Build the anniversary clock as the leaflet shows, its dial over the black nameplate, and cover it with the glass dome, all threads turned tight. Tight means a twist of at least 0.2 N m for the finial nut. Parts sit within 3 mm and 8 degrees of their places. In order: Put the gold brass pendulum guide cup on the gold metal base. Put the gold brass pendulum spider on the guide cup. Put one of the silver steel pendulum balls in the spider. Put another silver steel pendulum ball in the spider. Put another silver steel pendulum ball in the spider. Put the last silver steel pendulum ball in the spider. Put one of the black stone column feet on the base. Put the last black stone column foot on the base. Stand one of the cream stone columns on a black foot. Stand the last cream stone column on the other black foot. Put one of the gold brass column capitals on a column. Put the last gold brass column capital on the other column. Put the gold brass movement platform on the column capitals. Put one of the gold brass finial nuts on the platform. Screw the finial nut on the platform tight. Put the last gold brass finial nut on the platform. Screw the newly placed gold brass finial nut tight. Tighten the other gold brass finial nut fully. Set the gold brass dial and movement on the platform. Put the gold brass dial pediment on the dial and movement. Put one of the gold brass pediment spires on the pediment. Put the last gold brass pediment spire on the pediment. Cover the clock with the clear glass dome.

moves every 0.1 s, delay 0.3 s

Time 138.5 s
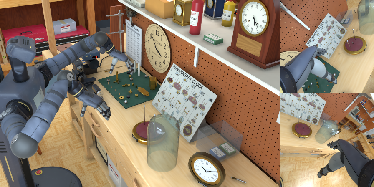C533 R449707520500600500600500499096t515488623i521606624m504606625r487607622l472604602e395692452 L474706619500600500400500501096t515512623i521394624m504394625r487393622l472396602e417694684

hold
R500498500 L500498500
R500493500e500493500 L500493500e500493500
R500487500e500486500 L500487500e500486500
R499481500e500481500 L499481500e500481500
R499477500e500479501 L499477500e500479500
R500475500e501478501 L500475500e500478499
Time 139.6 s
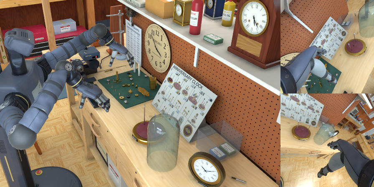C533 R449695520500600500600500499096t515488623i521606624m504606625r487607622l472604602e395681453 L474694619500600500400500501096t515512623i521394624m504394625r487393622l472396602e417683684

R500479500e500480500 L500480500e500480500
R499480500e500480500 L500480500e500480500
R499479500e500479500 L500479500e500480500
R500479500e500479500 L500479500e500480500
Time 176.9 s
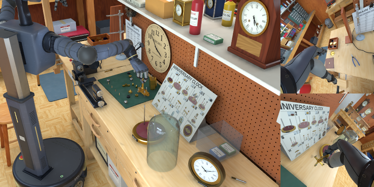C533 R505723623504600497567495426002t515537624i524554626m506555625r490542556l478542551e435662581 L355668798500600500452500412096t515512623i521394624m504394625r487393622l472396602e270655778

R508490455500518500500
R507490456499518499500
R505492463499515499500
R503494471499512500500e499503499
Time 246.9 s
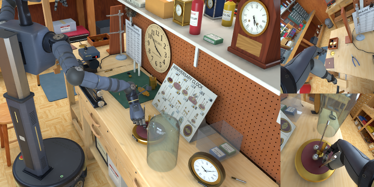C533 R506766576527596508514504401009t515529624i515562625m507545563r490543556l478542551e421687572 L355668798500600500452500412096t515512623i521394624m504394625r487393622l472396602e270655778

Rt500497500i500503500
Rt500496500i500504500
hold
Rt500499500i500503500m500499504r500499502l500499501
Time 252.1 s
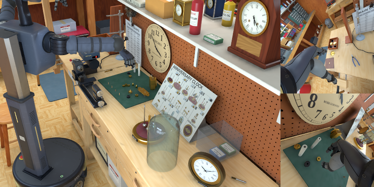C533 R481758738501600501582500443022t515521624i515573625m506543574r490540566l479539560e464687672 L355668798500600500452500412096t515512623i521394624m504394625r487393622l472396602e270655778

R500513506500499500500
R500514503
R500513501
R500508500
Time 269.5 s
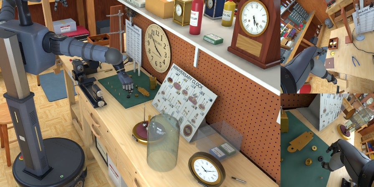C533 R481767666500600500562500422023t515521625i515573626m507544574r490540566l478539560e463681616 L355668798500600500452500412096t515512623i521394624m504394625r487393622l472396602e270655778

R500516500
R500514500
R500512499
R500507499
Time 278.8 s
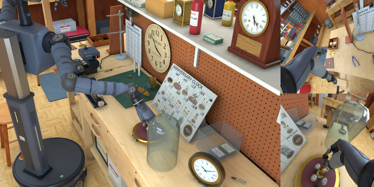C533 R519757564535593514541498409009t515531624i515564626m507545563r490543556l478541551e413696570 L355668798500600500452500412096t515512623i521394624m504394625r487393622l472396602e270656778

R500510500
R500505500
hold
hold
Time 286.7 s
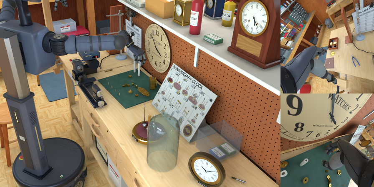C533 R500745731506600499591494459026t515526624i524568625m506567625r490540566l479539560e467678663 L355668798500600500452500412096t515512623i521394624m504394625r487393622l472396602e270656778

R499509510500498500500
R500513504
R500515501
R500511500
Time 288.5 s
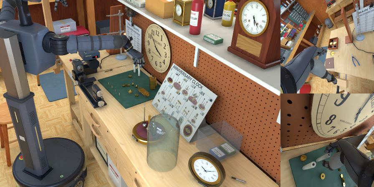C533 R498759741505600498593495464026t515526624i524568625m506567625r490540566l479539560e463685676 L355668798500600500452500412096t515512623i521394624m504394625r487393622l472396602e270656778

Rt500504500i500496500m500496500
Rt500505500i500495500m500495500
Rt500505500
Rt500504500i500495500m500495500
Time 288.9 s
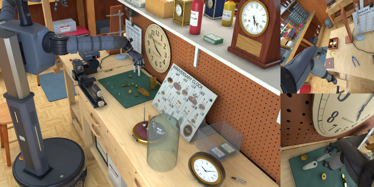C533 R498761741505600498593495464026t515526624i524568625m506567625r490540566l479539560e463686676 L355668798500600500452500412096t515512623i521394624m504394625r487393622l472396602e270656778

Rt500504500i500495500m500495500
Rt500504500i500495500m500495500
Rt500504500i500495500m500495500
Rt500499500i500495500m500495500
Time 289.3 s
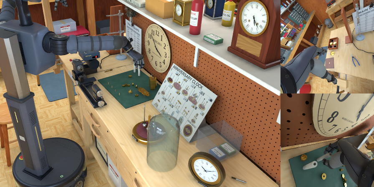C533 R498761741505600498593495464014t515532624i524561625m506561625r490540566l479539560e463686676 L355668798500600500452500412096t515512623i521394624m504394625r487393622l472396602e270656778

Rt500503499i500498499m500499499
Rt501509497i499497498m500498498r500500498l500500498
Rt501515495i499497498m500497497r500500497l501500497
Ri499495498
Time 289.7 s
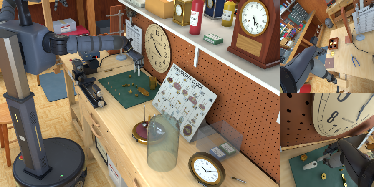C533 R498761741505600498593495464009t515533625i524557626m506556626r490540566l479539560e463686676 L355668798500600500452500412096t515512623i521394624m504394625r487393622l472396602e270656778

Rm500495498r500500497l501501497
R500497500t501511497i499494498m500494498r500500497
R500494500l500500498
R500490500r500500497l500500498
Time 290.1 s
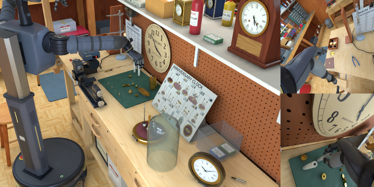C533 R498761741505600498593495464007t515536624i524558625m506558625r490540563l479539557e463686676 L355668798500600500452500412096t515512623i521394624m504394625r487393622l472396602e270656778

R500487500e501490498
R500485500i498494498m499494497r500501497l500501498
R499487499
R499492499
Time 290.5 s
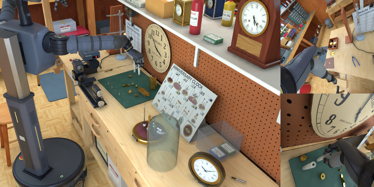C533 R498758741505600498593495464007t515536624i524558625m507557625r490540560l479540554e463685675 L355668798500600500452500412096t515512623i521394624m504394625r487393622l472396602e270656778

R500497500r499501498l500501498
hold
hold
R500493500r500502499
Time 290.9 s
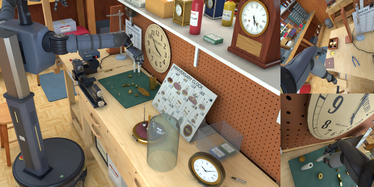C533 R498754741505600498593495464006t515536624i523558625m506557625r490541558l479541553e464682674 L355668798500600500452500412096t515512623i521394624m504394625r487393622l472396602e270656778

R500487500
R500484497
R500485493500501500500
R501489486500502500500
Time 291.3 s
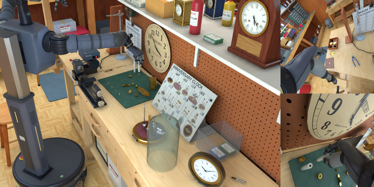C533 R498751741505600498593495464006t515536624i523558625m506557625r490543556l478542551e464681674 L355668798500600500452500412096t515512623i521394624m504394625r487393622l472396602e270656778

R501492478500502500500
R502490465500503500500
R503488454500504500500
R503487447500504501500e506492451 Le500500499
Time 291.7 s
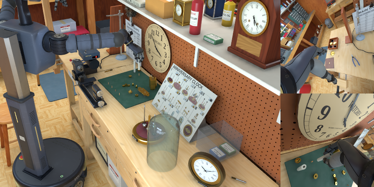C533 R498746736505600498592494462006t515536624i523558625m506557625r490543556l478542551e466679670 L355668798500600500452500412096t515512623i521394624m504394625r487393622l472396602e270656778

R503487446500504501500e503492449
R502487447500505500500
R502487447500505500500
R503487447499505501500
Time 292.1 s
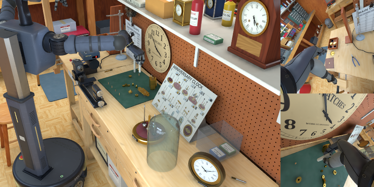C533 R500741716505600498590495457006t515536624i523558625m506557625r490543556l478542551e469676652 L355668798500600500452500412096t515512623i521394624m504394625r487393622l472396602e270656778

R503487447499505501500
R503488446500505500500
R503488446500504500500
R503488447499504500500
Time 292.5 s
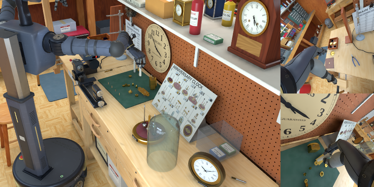C533 R501735693504600498587495450006t515536624i523558625m506557625r490543556l478542551e467676629 L355668798500600500452500412096t515512623i521394624m504394625r487393622l472396602e270656778

R503488447499505500500
R503488447500505500500e474510460
R502488447500505500500e472513462
R502488446500505501500
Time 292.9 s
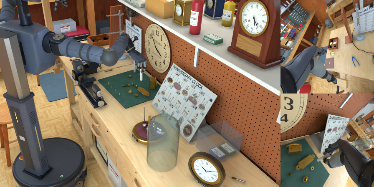C533 R502730668504600497583495445006t515536624i523558625m506557625r490543556l478542551e460678608 L355668798500600500452500412096t515512623i521394624m504394625r487393622l472396602e270656778

R503488446499504501500
R503489447499504500500
R503489447500505499500
R503489446500505500500e470509478
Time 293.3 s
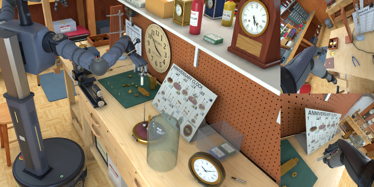C533 R503725645503600498579496439006t515536624i523558625m506557625r490543556l478542551e447683591 L355668798500600500452500412096t515512623i521394624m504394625r487393622l472396602e270655778

R503489446500505500500
R503489447500505500500
R503489447499505500500
R503489448499504500500
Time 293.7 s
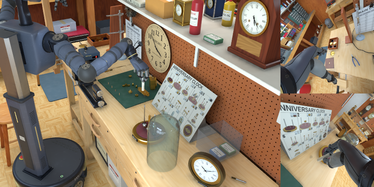C533 R505720621503600498574496433006t515536624i523558625m506557625r490543556l478542551e434687579 L355668798500600500452500412096t515512623i521394624m504394625r487393622l472396602e270655778

R502490450500504500500e480502490
R501492460500504499500e485503493
R501495472500503499500e491501496
R501502484e495501498
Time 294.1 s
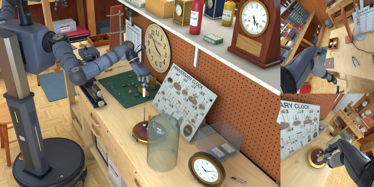C533 R506715597503600497570496428006t515536624i523558625m506557625r490543556l478542551e423687573 L355668798500600500452500412096t515512623i521394624m504394625r487393622l472396602e270655778

R501509492499501500500
R501513497
R500513499
R500508500
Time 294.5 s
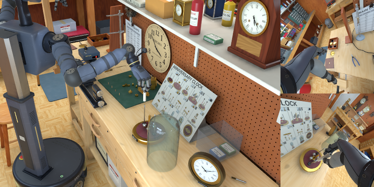C533 R506715586503600497567496426006t515536624i523558625m506557625r490543556l478542551e418688571 L355668798500600500452500412096t515512623i521394624m504394625r487393622l472396602e270656778

hold
hold
R499500501
hold
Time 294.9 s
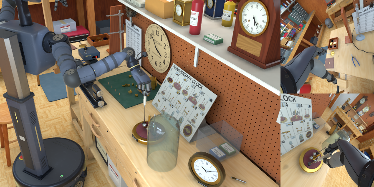C533 R507719586503600497567495426006t515536624i523558625m506557625r490543556l478542551e417689571 L355668798500600500452500412096t515512623i521394624m504394625r487393622l472396602e270656778

R500502499
R500503499
R499503500
R499502500
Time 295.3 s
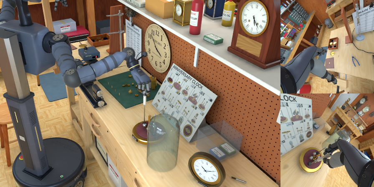C533 R507719586503600496567495426006t515536624i523558625m506557625r490543556l478542551e417689571 L355668798500600500452500412096t515512623i521394624m504394625r487393622l472396602e270656778

R500502500
R500503500
R500503500
R500502500
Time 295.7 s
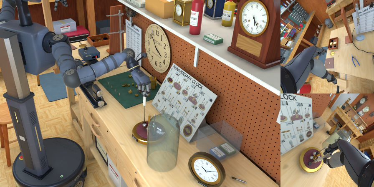C533 R506721586503600496567495426006t515536624i523558625m506557625r490543556l478542551e417689570 L355668798500600500452500412096t515512623i521394624m504394625r487393622l472396602e270656778

R500501500
hold
hold
R500509500
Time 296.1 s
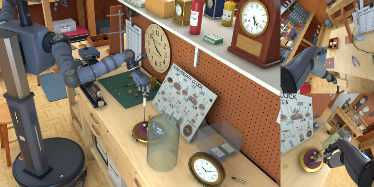C533 R506722586503600496567495426006t515536624i523558625m506557625r490543556l478542551e417690570 L355668798500600500452500412096t515512623i521394624m504394625r487393622l472396602e270656778

R500518500
R500524500
R500527500
R500528500e496512501
R500528500e497510501
